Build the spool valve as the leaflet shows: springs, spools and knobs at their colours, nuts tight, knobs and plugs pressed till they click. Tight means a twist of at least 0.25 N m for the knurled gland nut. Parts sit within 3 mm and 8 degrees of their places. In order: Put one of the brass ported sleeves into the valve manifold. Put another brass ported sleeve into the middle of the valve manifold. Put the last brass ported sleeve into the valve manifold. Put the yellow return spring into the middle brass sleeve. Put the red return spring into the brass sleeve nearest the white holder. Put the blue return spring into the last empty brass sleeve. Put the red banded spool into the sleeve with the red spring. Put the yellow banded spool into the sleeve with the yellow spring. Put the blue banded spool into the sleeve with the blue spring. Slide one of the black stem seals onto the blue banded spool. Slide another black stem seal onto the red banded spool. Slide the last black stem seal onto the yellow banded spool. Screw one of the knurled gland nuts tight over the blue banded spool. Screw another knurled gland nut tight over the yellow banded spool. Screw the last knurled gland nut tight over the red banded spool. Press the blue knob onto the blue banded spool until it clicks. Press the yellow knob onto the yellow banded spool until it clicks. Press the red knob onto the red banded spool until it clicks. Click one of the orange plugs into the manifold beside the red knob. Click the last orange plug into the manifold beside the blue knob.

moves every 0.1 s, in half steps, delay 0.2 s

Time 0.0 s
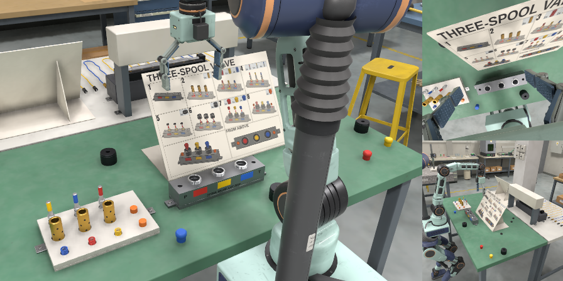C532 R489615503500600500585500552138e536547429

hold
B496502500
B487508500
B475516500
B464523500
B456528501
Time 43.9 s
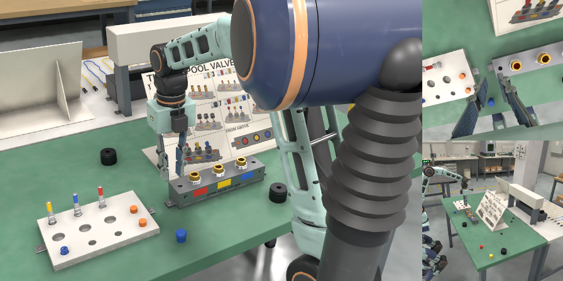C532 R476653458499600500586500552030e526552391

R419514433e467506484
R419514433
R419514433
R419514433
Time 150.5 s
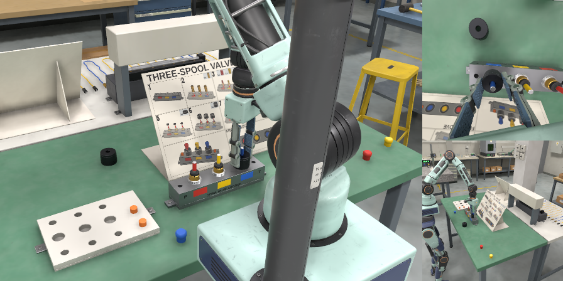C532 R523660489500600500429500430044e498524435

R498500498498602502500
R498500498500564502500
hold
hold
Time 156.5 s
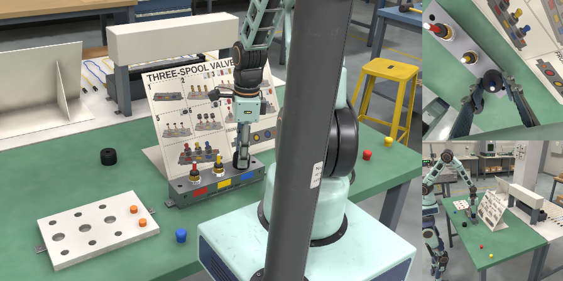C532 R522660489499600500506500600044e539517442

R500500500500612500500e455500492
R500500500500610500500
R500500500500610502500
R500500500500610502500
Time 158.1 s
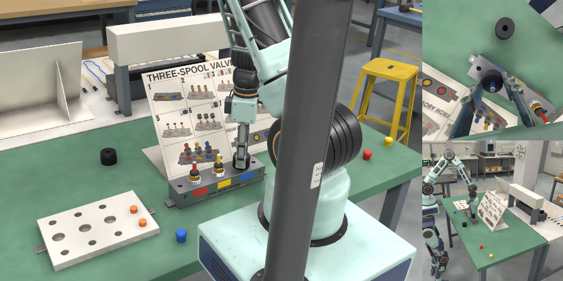C532 R523660489500600500474500403044e504521436

R498500500500610502500
R498502500500612502500e452530493
R498502500498610502500
R498502500498586502500
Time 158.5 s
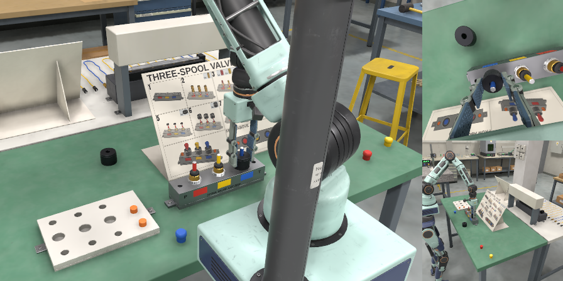C532 R523660489500600500411501455044e495526435

R498502500500542500500
hold
hold
R498502498498502502510
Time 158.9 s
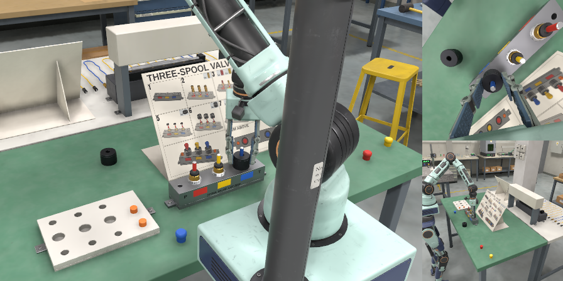C532 R523660489501600500400501502045e488531433

hold
hold
R502500498
hold
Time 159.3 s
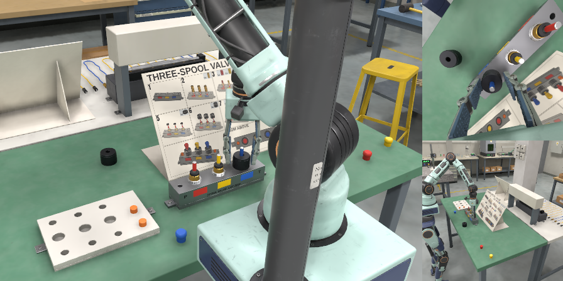C532 R522660489500600499400500502055e488531434

hold
hold
R502484498500498500500
R503470497500492500500
R510468492500472500500
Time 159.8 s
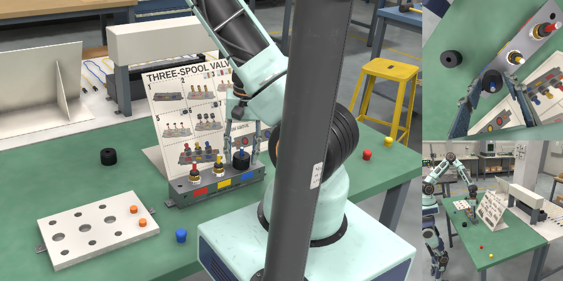C532 R523660489500600499400500502055e488531434

R517476487500450500500
R526488483502428500500
R532502476500412498509
R532508474500406498500
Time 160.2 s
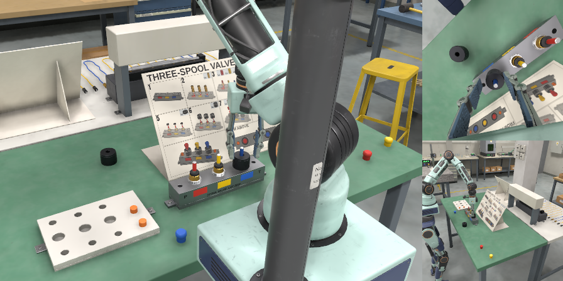C532 R525654487500600499402500482055e492525431

R530510474500406500500
R532510474500406500500
R534510475500406500500
R532510474500406500500
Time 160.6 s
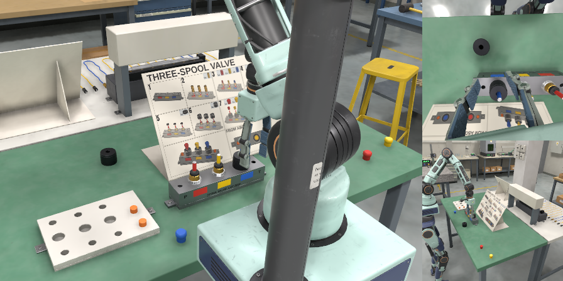C532 R531655482500600500435500424064e504518431

R534510475500406500500
R534510477500406498500
R532510474500408498500
R530514476500414500500
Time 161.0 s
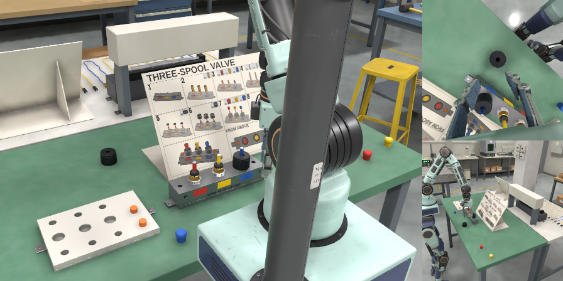C532 R539657476500600500501500400064e517514433

R527518479500422500500
R518522485500446500500
R508522492500470500500
R505514497
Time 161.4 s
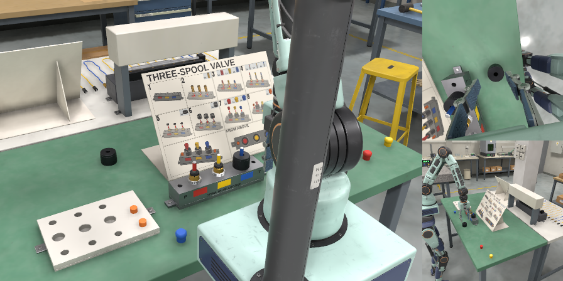C532 R545661471500600500562500421064e528512434

R502504500500498500500
hold
hold
hold
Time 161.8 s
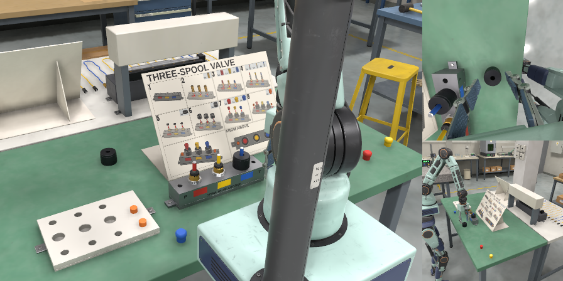C532 R546664470499600500572501431064e531513436

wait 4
R500516500
R498534500
R498538500
R498530500
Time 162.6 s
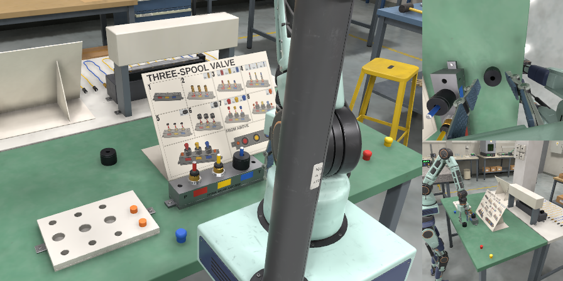C532 R546666470499600500572501430064e531514437

R500518500
R502510500
R500504500
hold
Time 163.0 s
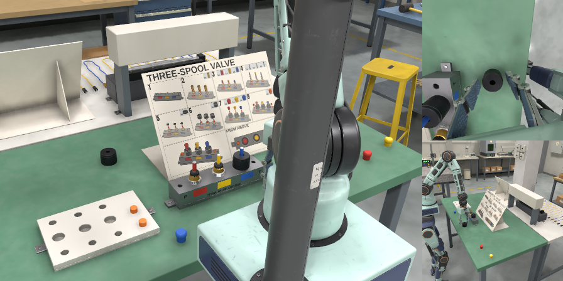C532 R546672470500600500572500430064e534518443

R500500500
R500500500500500500460
R500502500500500500460
R500502500500500500460
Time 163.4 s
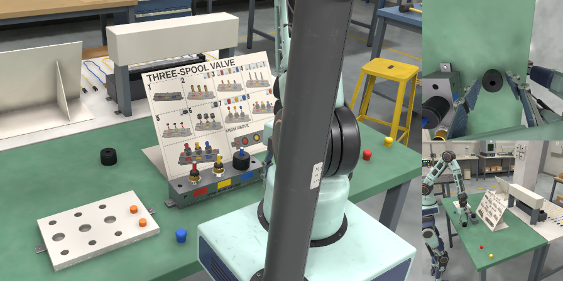C532 R546672470499600500572501430062e534519444

R500500500500500500460
R500500500500500500490
R500500500500500500490
R500500500500500500490
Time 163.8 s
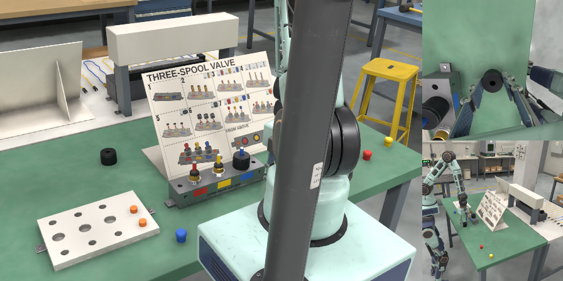C532 R546672470499600500572501430045e534519444

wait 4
R500482500500498500500
R498462502500492500500
R489450502500472498500
R481450504500448498500
R474460506498424500500
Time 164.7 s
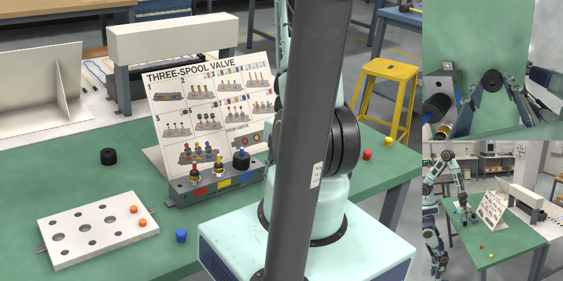C532 R546667470499600500575501434045e532514438

R470472508498408500500
R467478509500402500500
R465478509500400500500
R468478507500400500500
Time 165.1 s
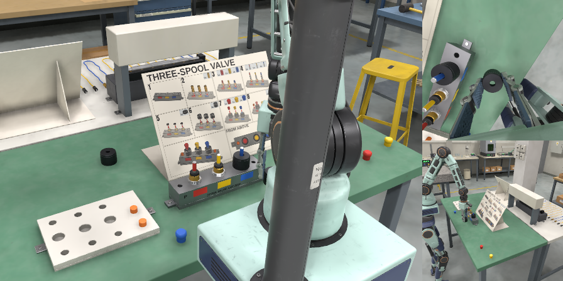C532 R540659471500600500599500489045e532510432

R467478509500400500500
R467478509502400500500
R467476509502402500500
R466476507500400500500
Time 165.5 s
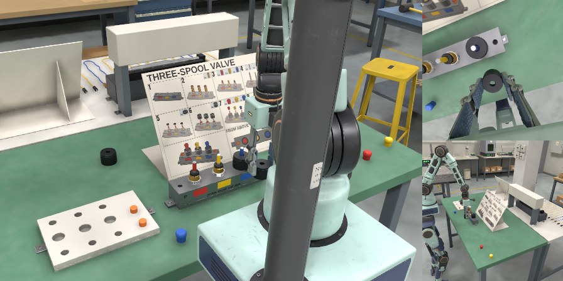C532 R533655473500600499585500553045e534509429

R465478509500398500500
R467478509500400500500
R467476509500400500500
R466478507500400500500
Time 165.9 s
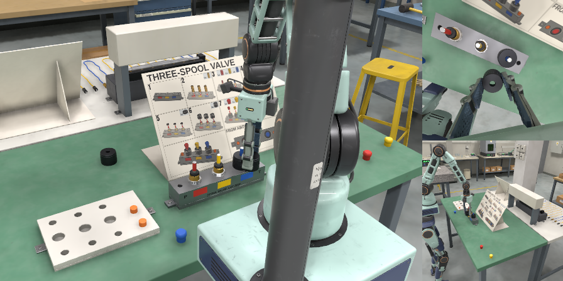C532 R525650475500600500515500599045e537507426

R466478507500400500500
R465478509500400498500
R467478509500400500500
R468478507500400500500
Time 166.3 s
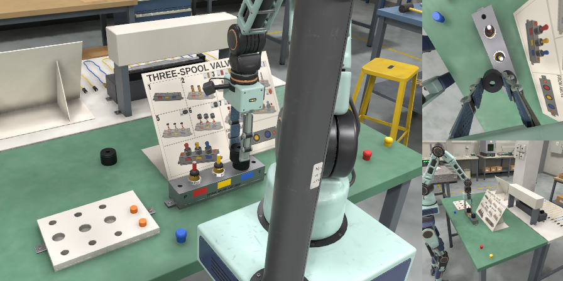C532 R519646477500600500451501587045e539507425

R468480507500400500500
R467482509500404500500
R472490506500414500500
R480502506500438500500
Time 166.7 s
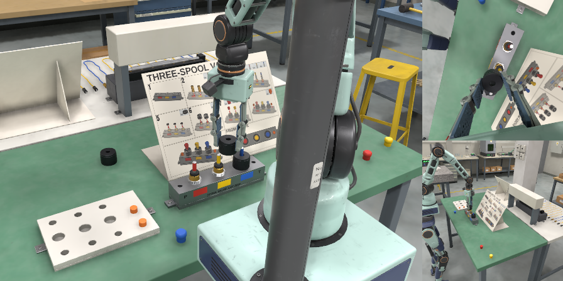C532 R511641478501600500404501529045e541507426

R487512503500464500500
R494510501
hold
hold
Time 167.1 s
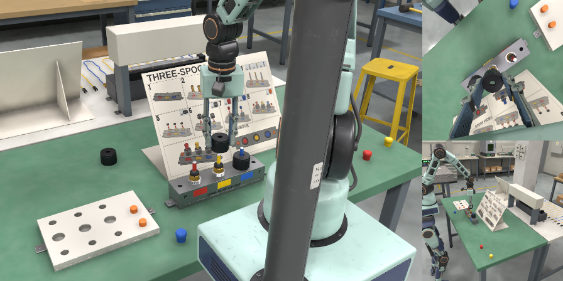C532 R507641480501600500402501482045e543509429

R500498500500500500500
R500502500
R502514500
R502526498
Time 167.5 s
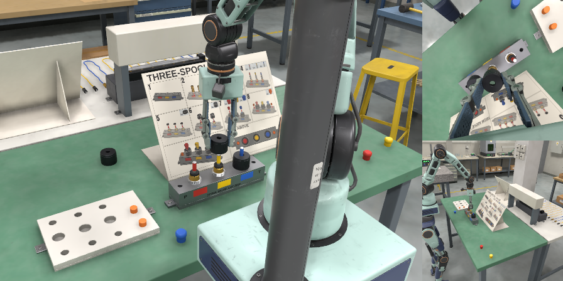C532 R507642480501600500402501481045e542509429

R502538500
R500542500
R500536500
R500526500
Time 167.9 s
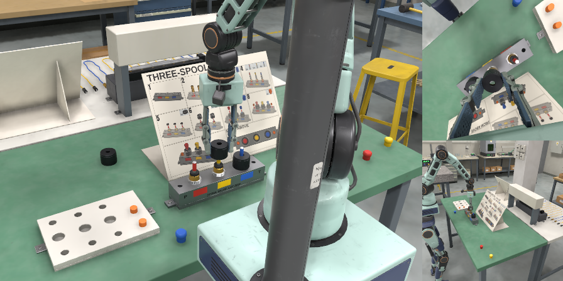C532 R507647480501600500402501481045e542511433

R500524500
R500526500
R500524500
R500518500
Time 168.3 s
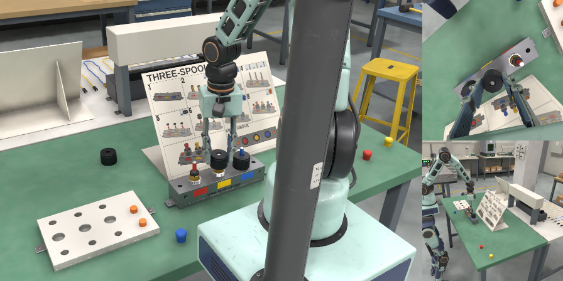C532 R507654480501600500402501481045e541514438

hold
hold
R500504500500546500500
R500504500500592500500
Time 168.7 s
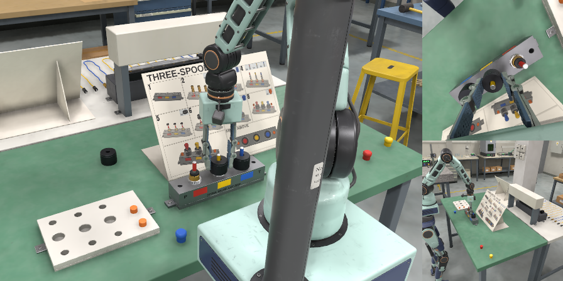C532 R507658480501600500402501481044e540516441

R500504500500608500500
R500504500500610500500e459496491
R498504500500612502500
R498504500500614502500
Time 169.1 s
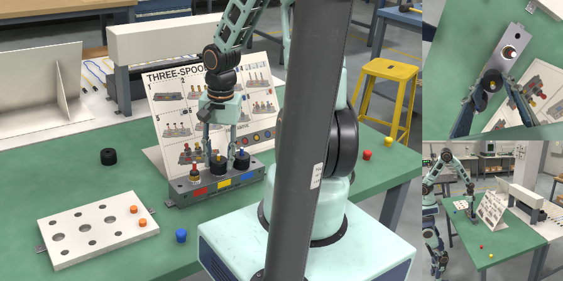C532 R507658480501600500406501533044e535515439

R498504500500612500500
R498502500500610500500
R498502500500610502500
R498502500500612502500
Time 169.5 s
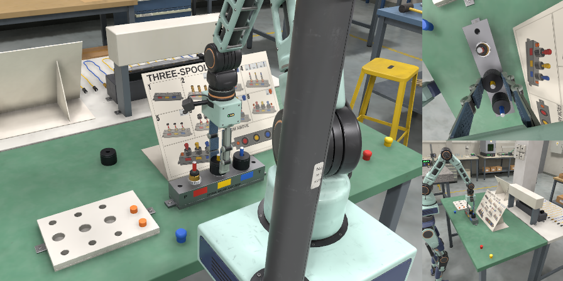C532 R507658480500600499462501592044e528514437

R498502500498612502500
R498502500498612502500
R498502500500612502500
R498502500500608500500e460504487
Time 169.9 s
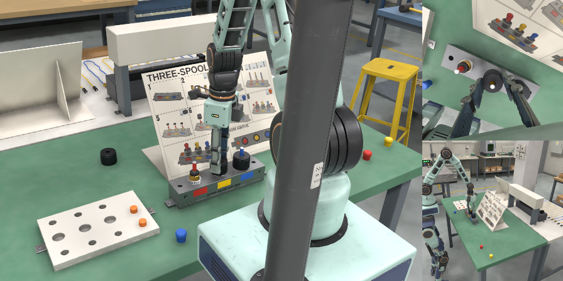C532 R507658480499600499552501586044e520514434

R498502500498610502500
R496502499498610502500
R496502499500610502500
R496502499500610502500
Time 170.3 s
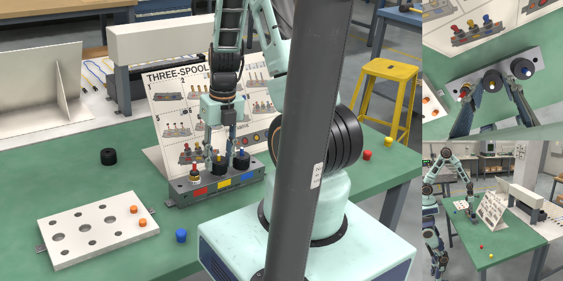C532 R507658480499600500596501529044e514514432

R496502499500608502500
R496502499500608502500
R496502499500608502500
R496502499500608502500e454516486
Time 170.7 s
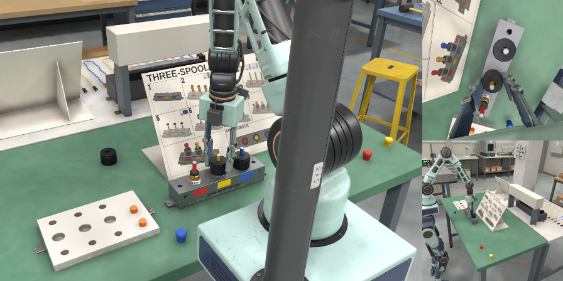C532 R507658480499600501586501449044e507516429

R496502499500612502500
R496502499500610500500
R496502499500608500500
R496502499500610502500
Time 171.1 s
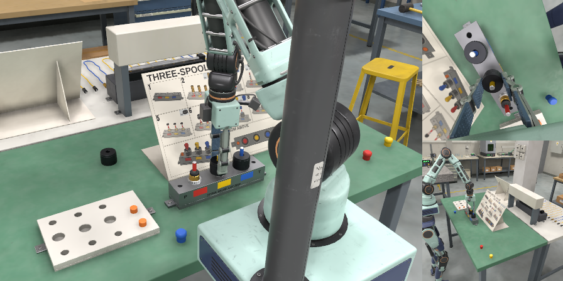C532 R507658480500600501521501402044e497519426

R496502499500610502500
R496502499500610502500
R496502499498608502500
R496502499498610502500
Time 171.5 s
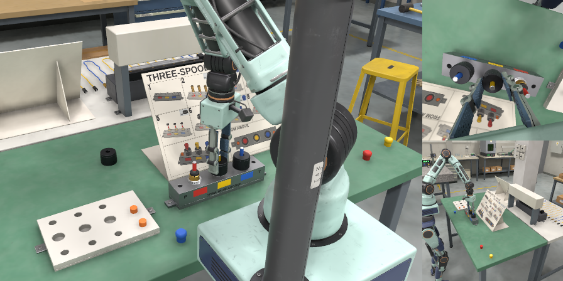C532 R507658480501600501442502419044e488523423

R496502499500610502500
R496502499500602502500
R496502499500564502500
hold
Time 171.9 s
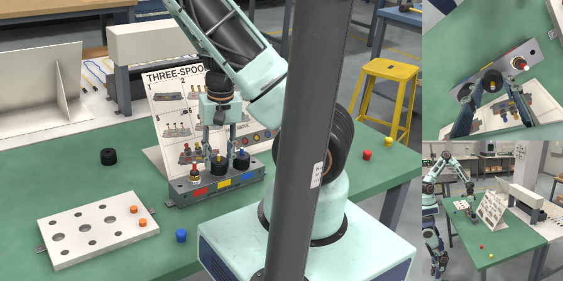C532 R507658480502600500400502498044e478531419

hold
R496502499500500502500
hold
R496504499500500502511
Re496506501
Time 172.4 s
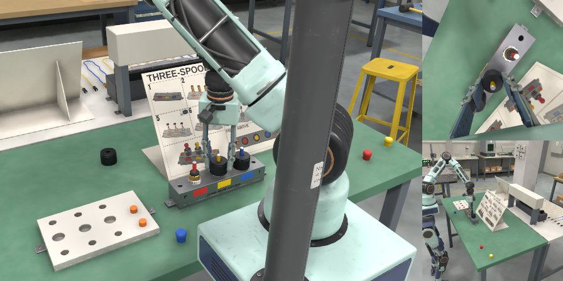C532 R507658480502600500401502517044e477532419

hold
hold
R502500500500490500500
R502500500500452500500
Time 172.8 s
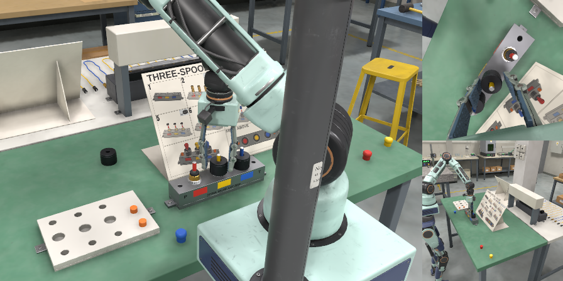C532 R507659480501600500401501517055e476533419

R500500500500412500500
R500500500500392500500
R500500500500390498500
R500498500500390498500
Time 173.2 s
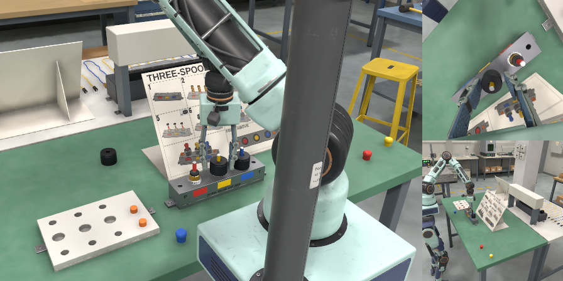C532 R507659480501600500402501482055e480529420

R500498500500388500500
R502500500500390500500
R502500500502390500500
R500500500500392500500
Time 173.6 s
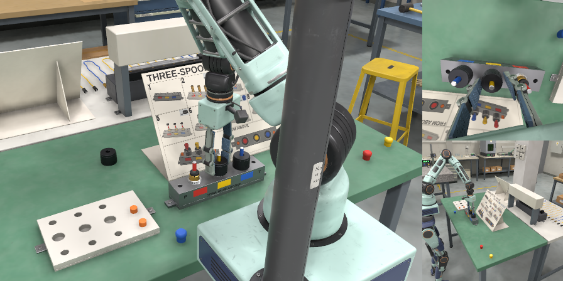C532 R507659480501600501457501410055e491522424

R500498500500388500500
R500500500500388500500
R500500498500390500500
R500500500500390500500
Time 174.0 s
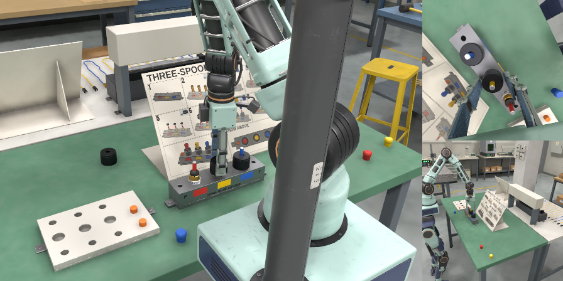C532 R507659480500600501538501407055e501517428

R500500500500390500500
R500498500502390500500
R500498500502390500500e531494509
R500500500500390498500
